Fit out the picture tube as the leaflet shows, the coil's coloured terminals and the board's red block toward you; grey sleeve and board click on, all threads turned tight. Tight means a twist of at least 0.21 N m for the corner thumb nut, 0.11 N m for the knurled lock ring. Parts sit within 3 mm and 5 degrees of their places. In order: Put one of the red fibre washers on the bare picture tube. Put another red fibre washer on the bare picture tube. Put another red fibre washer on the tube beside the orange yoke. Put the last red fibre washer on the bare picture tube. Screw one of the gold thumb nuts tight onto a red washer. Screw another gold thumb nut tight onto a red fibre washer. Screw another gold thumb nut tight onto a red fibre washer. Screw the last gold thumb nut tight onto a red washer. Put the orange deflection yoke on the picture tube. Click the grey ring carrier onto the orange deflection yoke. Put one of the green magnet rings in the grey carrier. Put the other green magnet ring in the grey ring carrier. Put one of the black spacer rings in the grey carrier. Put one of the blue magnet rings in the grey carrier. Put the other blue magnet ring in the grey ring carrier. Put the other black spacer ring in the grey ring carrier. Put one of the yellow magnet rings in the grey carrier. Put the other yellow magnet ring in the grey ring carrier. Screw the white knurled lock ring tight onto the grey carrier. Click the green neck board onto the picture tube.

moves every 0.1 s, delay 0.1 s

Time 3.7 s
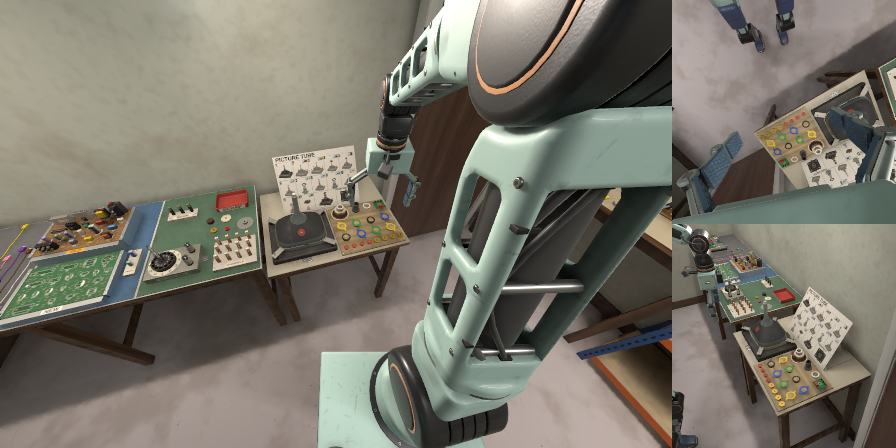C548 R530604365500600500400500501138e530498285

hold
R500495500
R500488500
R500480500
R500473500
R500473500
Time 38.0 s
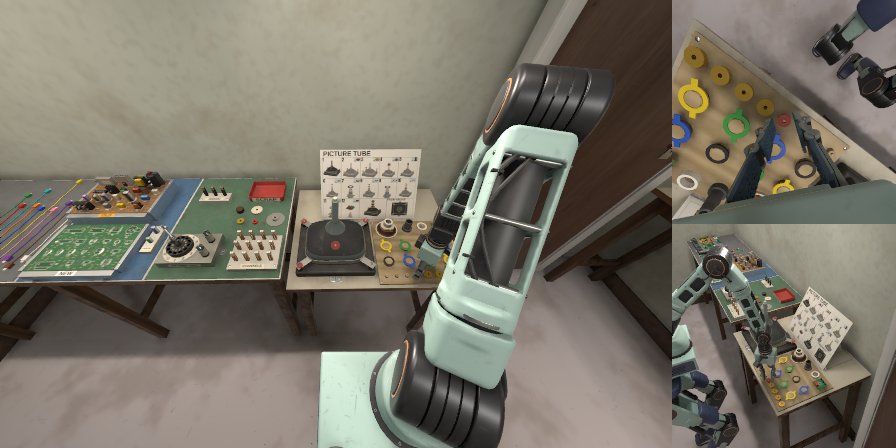C548 R575675352500600501439500420033e560524321

R500501500
hold
R500500500500500500485
hold
hold
hold
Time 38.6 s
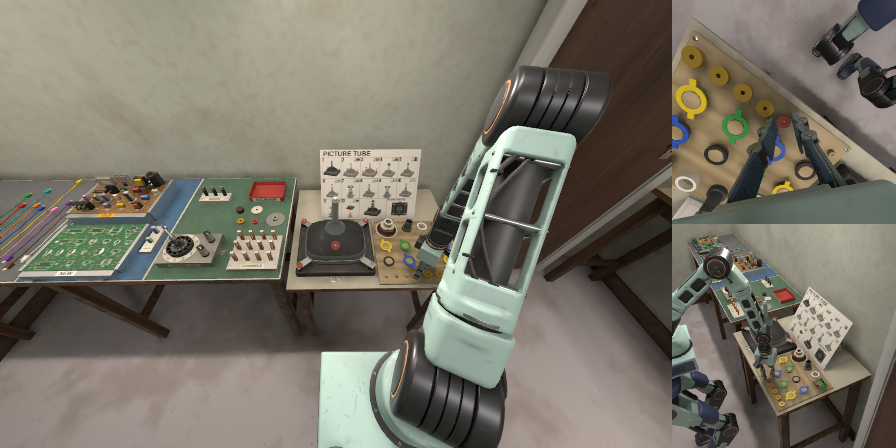C548 R575676352500600501440500420023e561525321

hold
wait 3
R500495500
R499489500
R497482500
R492477501
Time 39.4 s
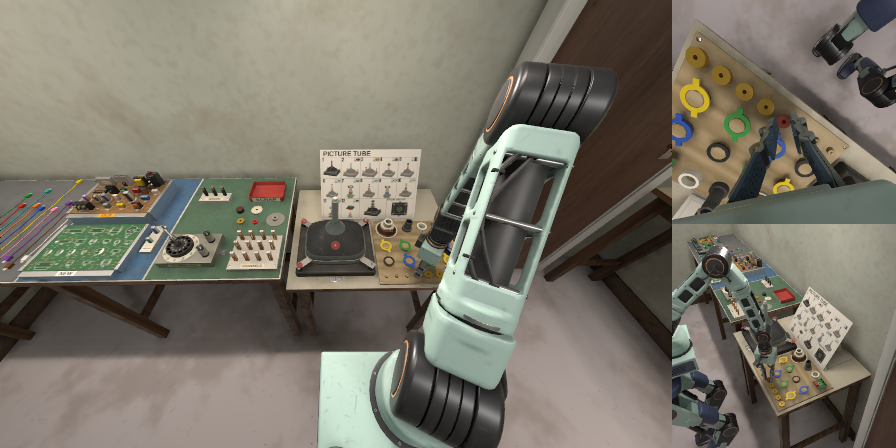C548 R575674352500600501439501420022e560523320

R481473502
R469472503
R460478504
R456485505
R453492505
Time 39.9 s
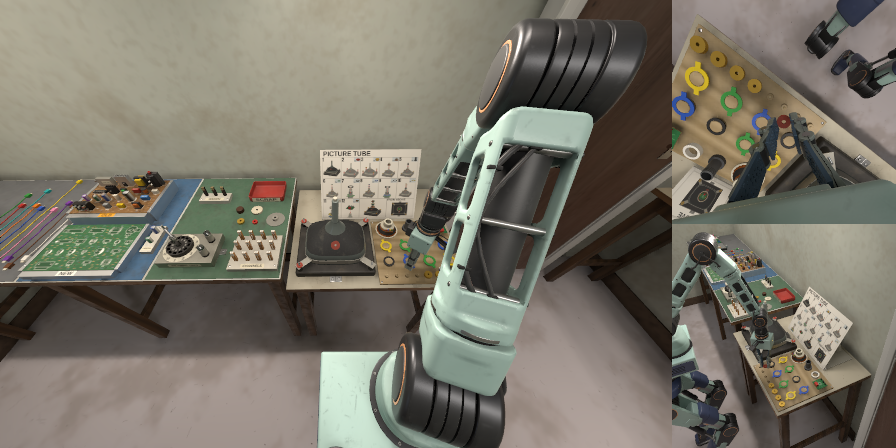C548 R562660354500600501440501420022e548513313

R452496506e470498500
R454499506
R458502505
R470504503
R481505503
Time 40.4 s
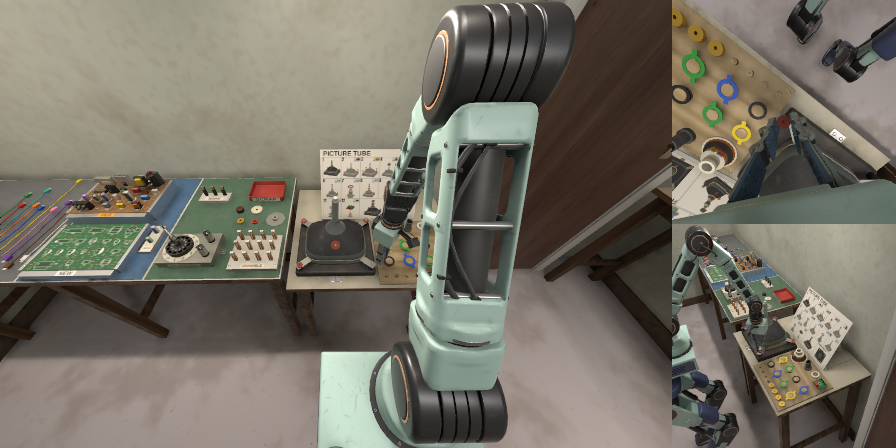C548 R537658356501600500439501420022e533512313

R491503502
hold
hold
R500500500
hold
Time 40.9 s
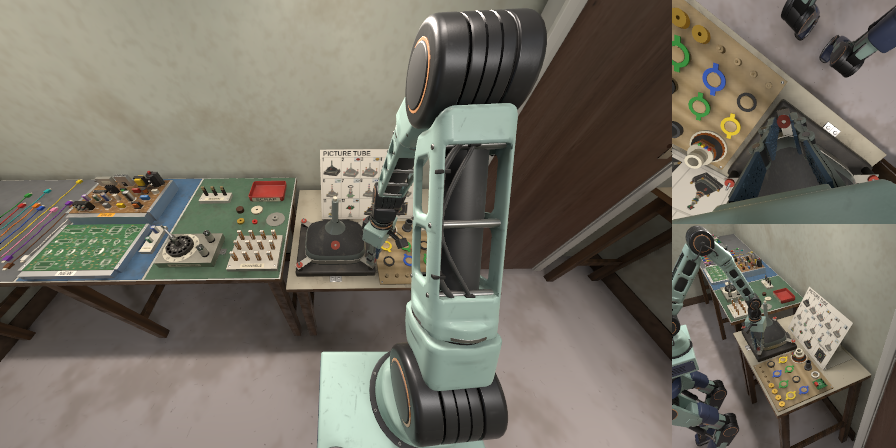C548 R532659357500600501440500420022e530513314

R500502500
R500504499
R500506499
R500507500
R500509500
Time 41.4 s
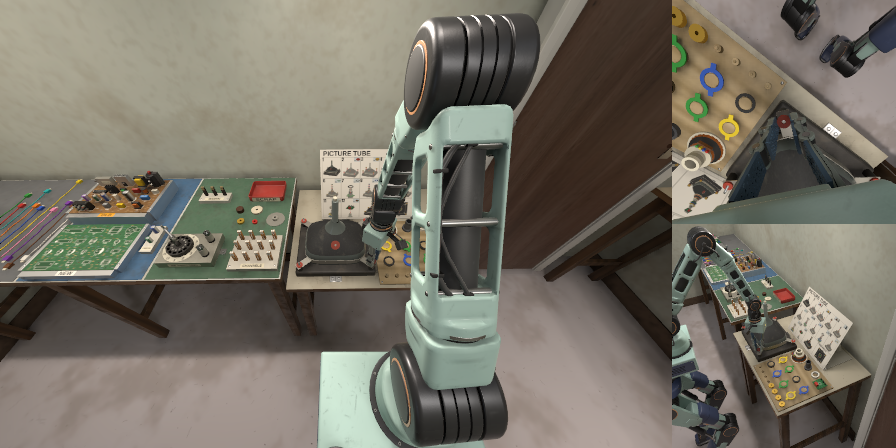C548 R532661357500600500440500420022e530513315

R500510500
R500509500
R500507500
R500504500
hold
